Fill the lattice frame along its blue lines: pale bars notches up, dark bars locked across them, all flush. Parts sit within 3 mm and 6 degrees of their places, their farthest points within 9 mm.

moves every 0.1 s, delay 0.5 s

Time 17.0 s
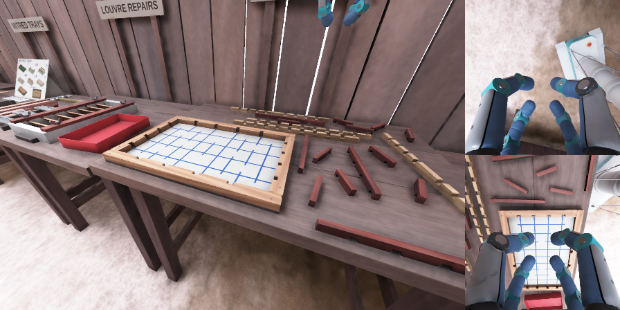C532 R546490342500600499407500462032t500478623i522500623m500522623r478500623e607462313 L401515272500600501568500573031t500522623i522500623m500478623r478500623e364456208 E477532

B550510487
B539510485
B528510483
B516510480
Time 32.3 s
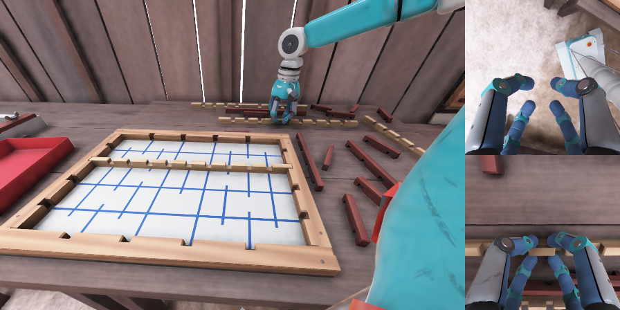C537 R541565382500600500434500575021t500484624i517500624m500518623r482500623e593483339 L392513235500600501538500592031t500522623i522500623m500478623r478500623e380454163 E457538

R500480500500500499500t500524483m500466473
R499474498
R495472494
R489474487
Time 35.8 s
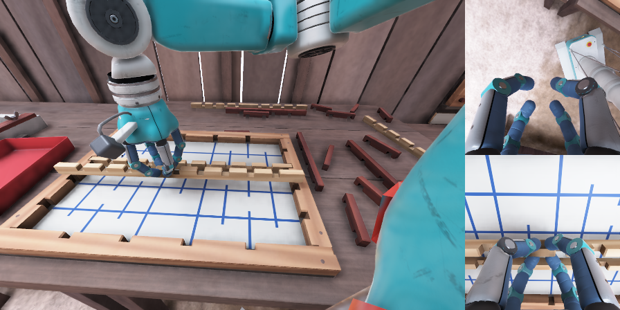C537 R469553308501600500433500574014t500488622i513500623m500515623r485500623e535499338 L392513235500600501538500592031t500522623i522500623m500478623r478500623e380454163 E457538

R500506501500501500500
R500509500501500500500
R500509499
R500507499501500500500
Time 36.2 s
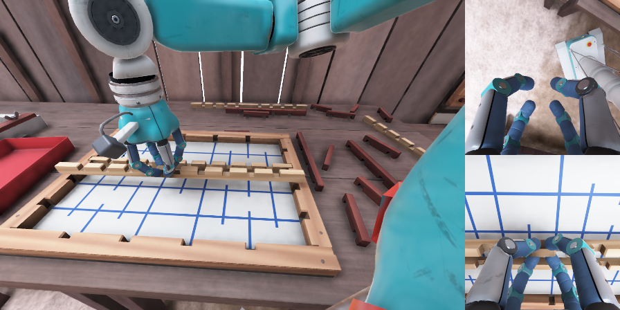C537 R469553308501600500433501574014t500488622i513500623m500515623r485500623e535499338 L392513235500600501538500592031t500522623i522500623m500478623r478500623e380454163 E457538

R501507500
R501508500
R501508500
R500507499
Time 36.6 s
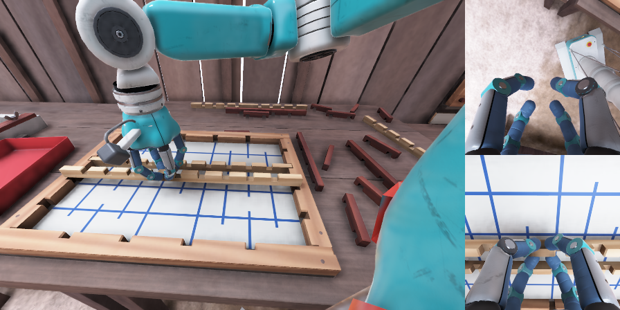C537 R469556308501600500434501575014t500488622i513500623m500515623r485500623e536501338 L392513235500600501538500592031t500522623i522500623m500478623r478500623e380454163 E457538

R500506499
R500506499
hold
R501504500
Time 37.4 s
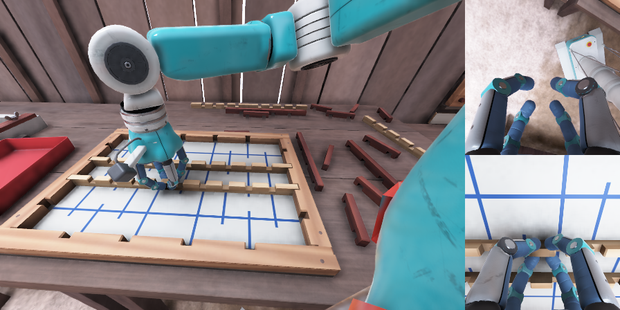C537 R469562308501600501434500575014t500488622i513500623m500515623r485500623e535504336 L392513235500600501538500592031t500522623i522500623m500478623r478500623e380454163 E457538

Rt500499500i501500500m500501500r499500500
Rt500498500i502500500m500502500r498500500
Rt500497500i503500500m500503500r497500500
Rt500496500i504500500m500504500r496500500
Rt500494500i506500500m500505500r495500500
Rt500494500i506500500m500505500
Rt500497500i503500500m500501500r499500500
R500497499
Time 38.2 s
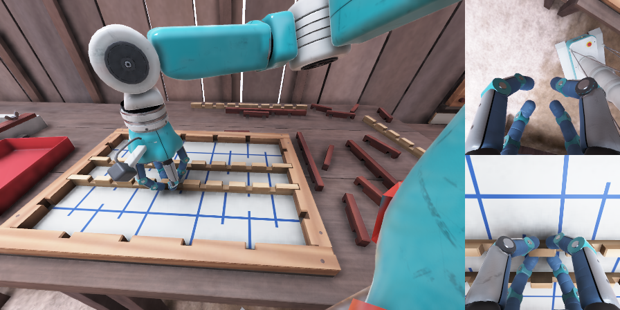C537 R469562308501600500434500575018t500485623i515500623m500517623r483500623e536504336 L392513235500600501538500592031t500522623i522500623m500478623r478500623e380454163 E457538

R500495499
R500491499
R501485500
R502481502t500499500i501500500m500502500r498500500
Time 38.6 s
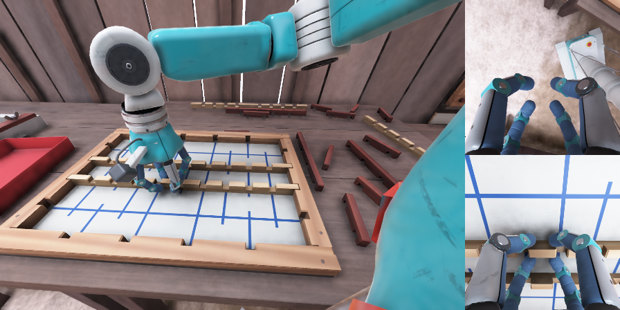C537 R469563308501600500434500575030t500478623i521500623m500522623r479500623e536504336 L392513235500600501538500592031t500522623i522500623m500478623r478500623e380454163 E457538

R504483508
R508487517501500500500
R515492531502500500500i501500500
R520495542502500501500
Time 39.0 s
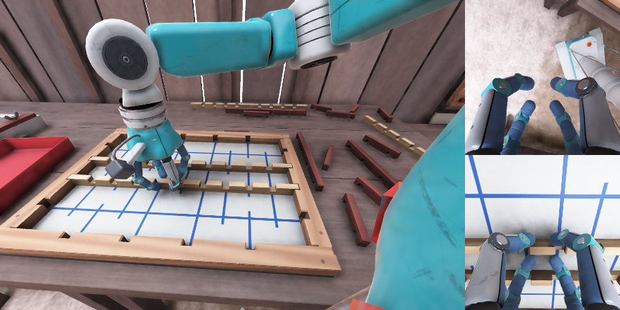C537 R469560308501600500434500575029t500479623i521500623m500521623r479500623e536503336 L392513235500600501538500592031t500522623i522500623m500478623r478500623e380454163 E457538

R523497550502500501500
R524498553503500501500
R526498555503500501500
R525498554503500501500e530485506
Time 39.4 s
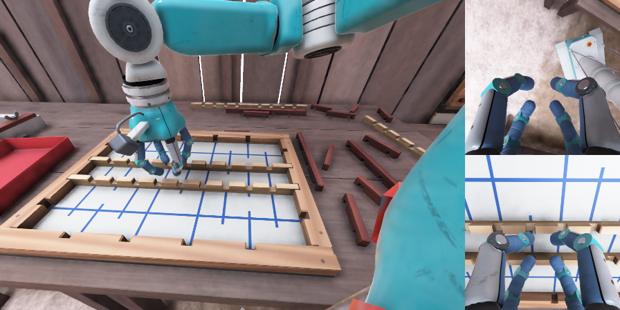C537 R472554316501600502434499575032t500478623i522500623m500523623r477500623e541498340 L392513235500600501538500592031t500522623i522500623m500478623r478500623e380454163 E457538

R525498554503500501500e527486504
R525498554503500501500e524489502
R526499554503500501500e520490501
R525499554503500501500
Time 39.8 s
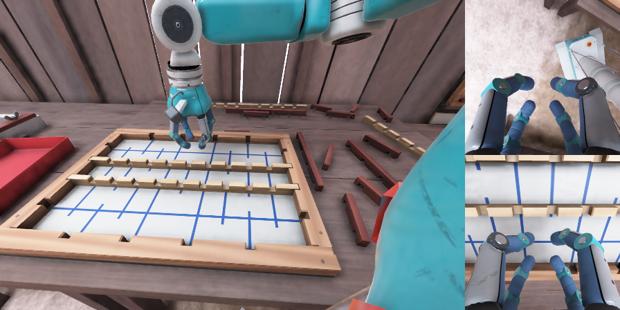C537 R481554335499600505434496575032t500478623i522500623m500523623r477500623e551495343 L392513235500600501538500592031t500522623i522500623m500478623r478500623e380454163 E457538

R525498554504500501500
R525498554504500501500
R525498554503500501500
R525500554503500501500
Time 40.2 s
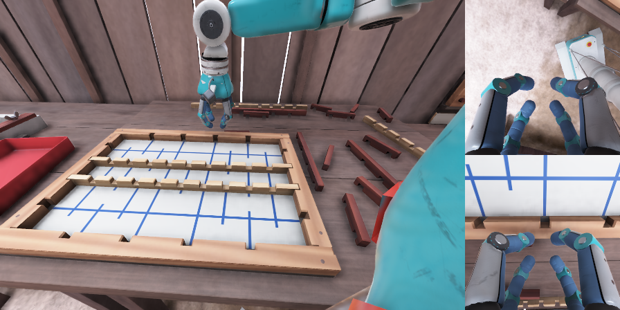C537 R491554359498600508434492574032t500478623i522500623m500523623r477500623e563489345 L392513235500600501538500592031t500522623i522500623m500478623r478500623e380454163 E457538

R525501554503500501500
R524502552503499500500
R520503546503499500500
R517503537503500501500
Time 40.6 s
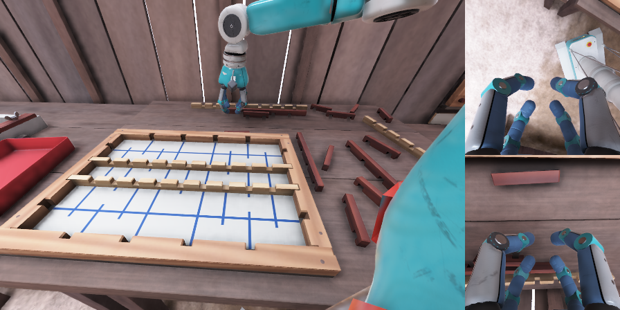C537 R502554383496599513434488574032t500478623i522500623m500523623r477500623e568487345 L392513235500600501538500592031t500522623i522500623m500478623r478500623e380454163 E457538

R512503525
R508501515502500500500
hold
hold
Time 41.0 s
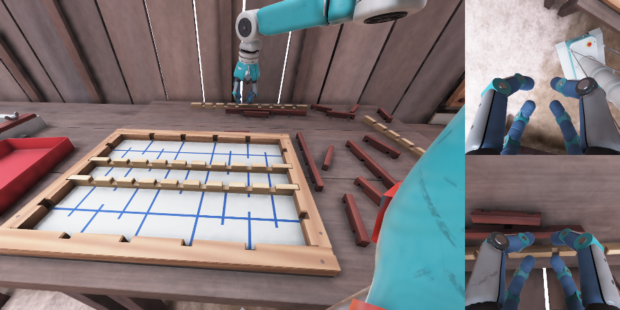C537 R512555405495599516433485573032t500478623i522500623m500523623r477500623e565487345 L392513235500600501538500592031t500522623i522500623m500478623r478500623e380454163 E457538

hold
R502503498500501500500
R502507497
R501511497
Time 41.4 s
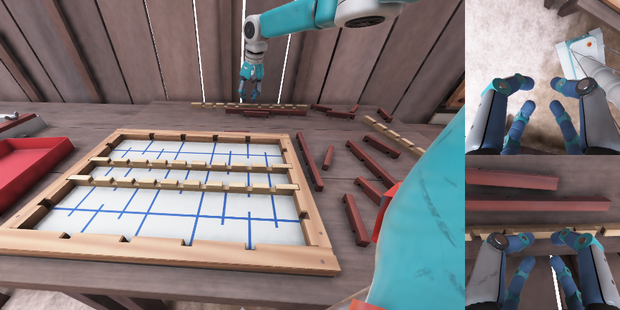C537 R516557415495598519434483573032t500478623i522500623m500523623r477500623e557489345 L392513235500600501538500592031t500522623i522500623m500478623r478500623e380454163 E457538

R500512498
R500512499
R501510499t500504500i496500500m500496500r504500500
R501507499i495500500m500495500
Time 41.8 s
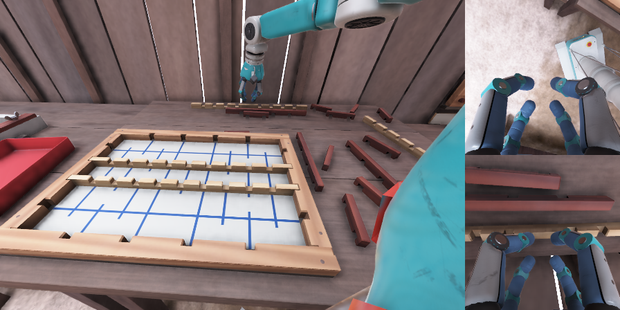C537 R517559415495598519434483573032t500478623i522500623m500523623r477500623e558489345 L392513235500600501538500592031t500522623i522500623m500478623r478500623e380454163 E457538

R501503500t500504500r504500500
R500501500t500504500i495500500m500495500r505500500
Rt500504500i495500500m500495500r505500500
Rt500504500i495500500m500495500r505500500
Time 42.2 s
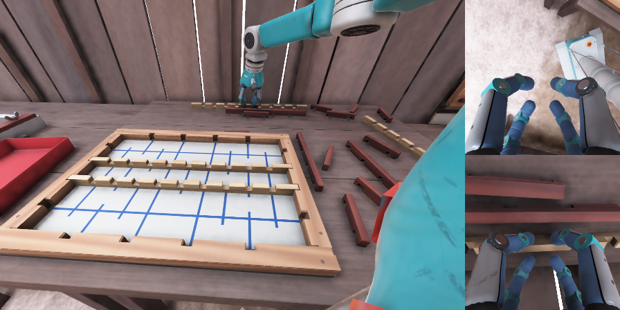C537 R516564414495598518434483573031t500478623i522500623m500522623r478500623e556492344 L392513235500600501538500592031t500522623i522500623m500478623r478500623e380454163 E457538

Rt500501499i498500499m500498499r502500499
R501498499t500510495i485500492m500484492r515500492
R501494499t500519488i472500481m500472481r527500481
R501488499t500525483i466500473m500466473r534500474
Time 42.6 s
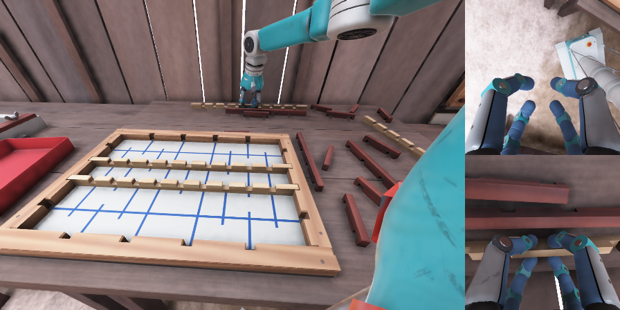C537 R517566414495598519434483573022t500483623i517500623m500518623r482500623e555493344 L392513235500600501538500592031t500522623i522500623m500478623r478500623e380454163 E457538

R500480499t500523484m500468475r531500476
R500475498r530500477
R497473493e516484504
R493474485
R487480473
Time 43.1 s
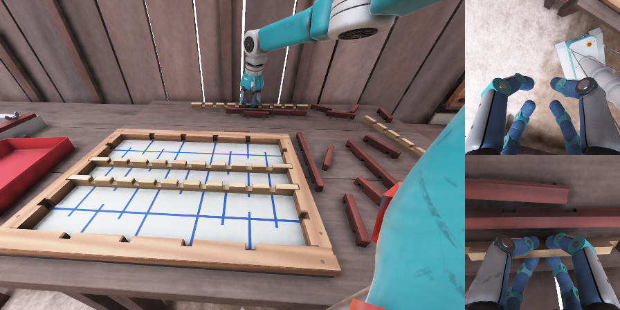C537 R517565414495598519434483573015t500486622i515500623m500514622r486500622e556493344 L392513235500600501538500592031t500522623i522500623m500478623r478500623e380454163 E457538

R481487461
R477493453
R474496450
R474499449
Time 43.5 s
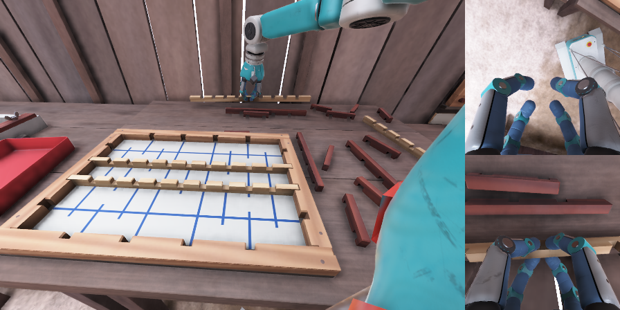C537 R516556413495598519434482573014t500487622i514500623m500514622r486500621e561488346 L392513235500600500538500592031t500522623i522500623m500478623r478500623e380454163 E457538

R474500448
R474499449499500501500e495502500
R474499449e489503501
R473499449e484505501
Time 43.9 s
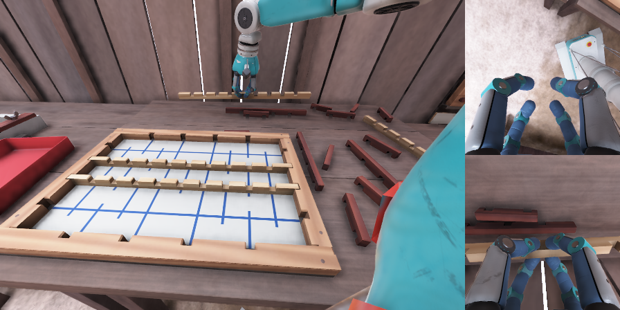C537 R507549396495598519434482573014t500487622i514500623m500514622r486500621e570484346 L392512235500600501538500592031t500522623i522500623m500478623r478500623e380454163 E457538

R474501449i467500473r530500478
R474502449499499500500
R475504450
R477505456501500500500
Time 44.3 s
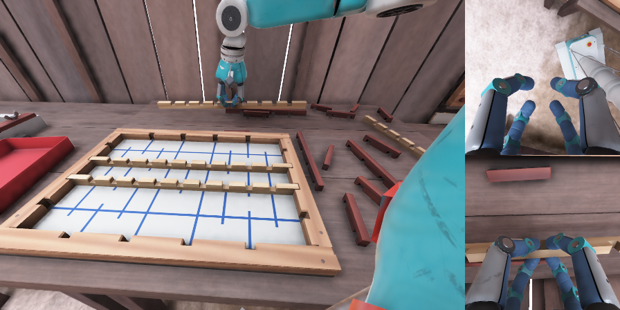C537 R497550377495598519434482573014t500487622i514500623m500514622r486500621e569485345 L392513235500600501538500592031t500522623i522500623m500478623r478500623e380454163 E457538

R481506463502500500500
R487505474500500500500
R493503485498500500500
R497501493
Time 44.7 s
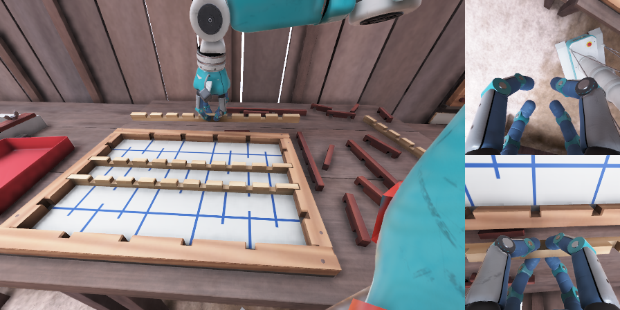C537 R486550355494598519434482573014t500487621i514500622m500514622r486500621e561488345 L392512235500600500538500592031t500522623i522500623m500478623r478500623e380454163 E457538

Rt500521485i466500472m501469475
hold
hold
R502500501500499501500
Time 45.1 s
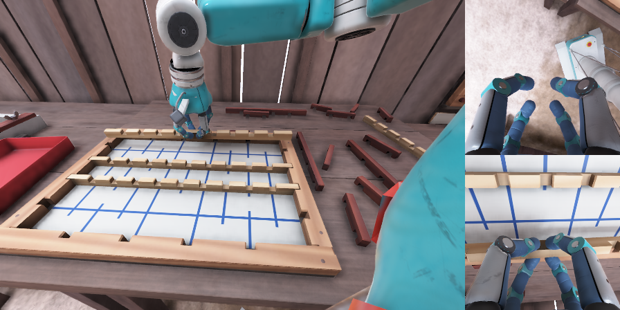C537 R477553339494598519434482573014t500487621i514500622m500514622r486500621e551494344 L392512235500600501538500592031t500522623i522500623m500478623r478500623e380454163 E457538

R502502503499499503500t500521486m501469476
R501505503494500503500m501469476
R500508501489500502500m501469476
R500508500492500501500m501469476
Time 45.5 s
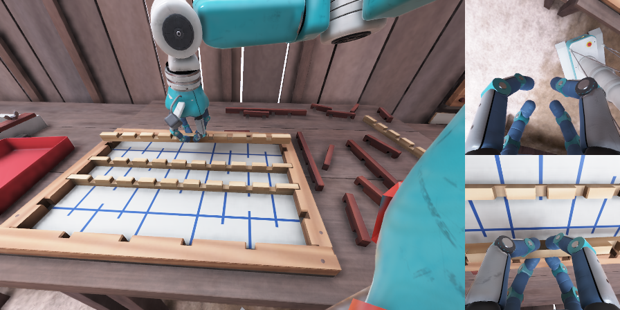C537 R477554338494598518434483573014t500487621i514500622m500514622r486500621e551494343 L392512235500600501538500592031t500522623i522500623m500478623r478500623e380454163 E457538

R501507500497500500500m501469476r530500479
R501507499m501469476
R500508499i466500471m501469476
R500508500m501469476
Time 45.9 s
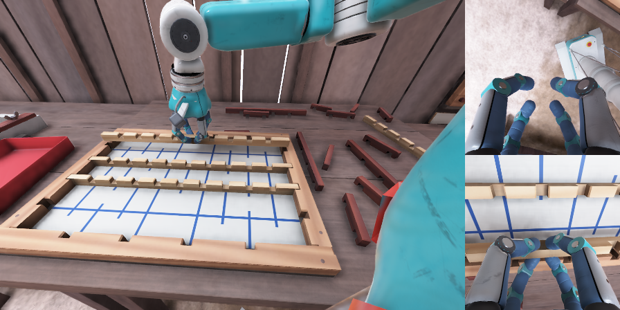C537 R477556339491599512434485574014t500487621i514500622m500514622r486500621e553495343 L392512235500600501538500592031t500522623i522500623m500478623r478500623e380454163 E457538

R501507500m502469475
R501507500m502469476
R501506500m502469476
Rm502469476
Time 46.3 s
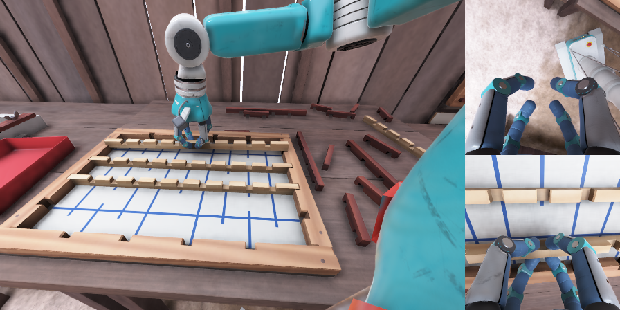C537 R477560338491599507434489574014t500487621i514500623m500514622r486500621e554497343 L392512235500600501538500592031t500522623i522500623m500478623r478500623e380454163 E457538

R501504500m502469475
Rm502469475
Rm502469475
Rt500516490i472500480m502475483r523500485
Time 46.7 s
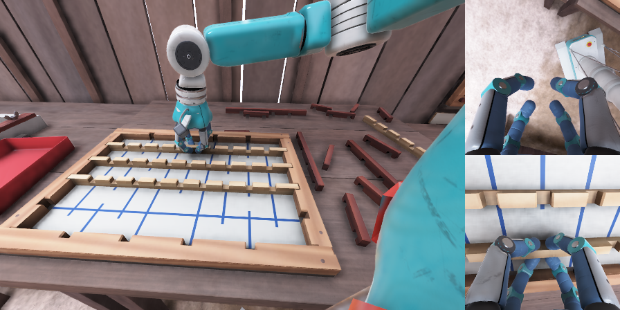C537 R477563339491599507434489574014t500487621i514500622m500514622r486500622e553499342 L392512235500600501538500592031t500522623i522500623m500478623r478500623e380454163 E457538

R501502500t500506497i489500495m501491496r509500496
R501500500t500499500i501500500m500501500r499500500
Rt500498500i502500500m500502500r498500500
Rt500497500i503500500m500503500r497500500
hold
Ri502500500
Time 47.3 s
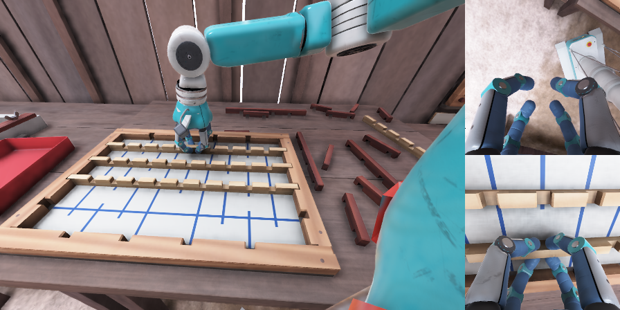C537 R477563339490599507434488574014t500486621i514500622m500514622r486500622e554499342 L392512235500600501538500592031t500522623i522500623m500478623r478500623e380454163 E457538

R500499499
R500496499
R500492499
R500485500
R502480500t500499500i501500500m500501500r499500500
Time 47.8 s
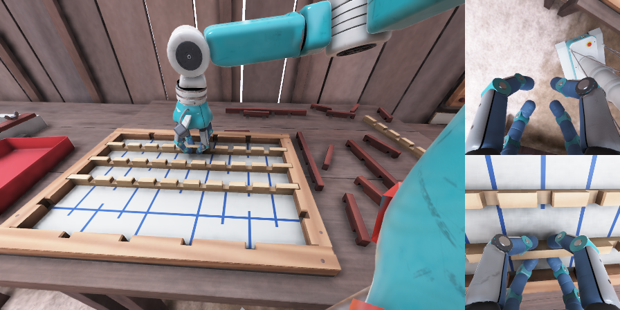C537 R477563339491599507434489574022t500483622i517500623m500518622r483500622e554499342 L392512235500600501538500592031t500522623i522500623m500478623r478500623e380454163 E457538

R509481499500502500500i503500500m500502500r498500500
R518486498500505500500t500497500m500503500r497500500e516489504
R533490497499509500500t500497501m500503501r497500501
R547493497499513501500t500497501i502500501m500503501r497500501
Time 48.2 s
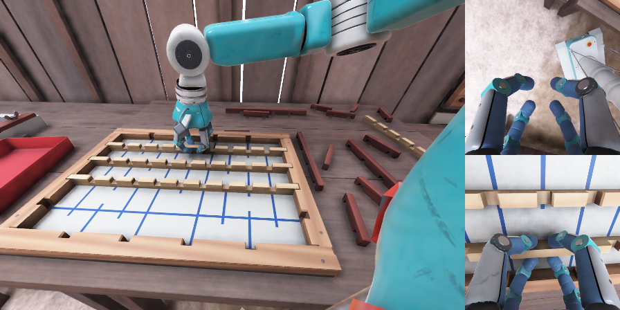C537 R477562338491599507434489574023t500482622i518500623m500518622r482500622e554498342 L392512235500600501538500592031t500522623i522500623m500478623r478500623e380454163 E457538

R557496496499516501500
R560498496498517500500i501500500
R561499496498517500500
R562499496498517500500
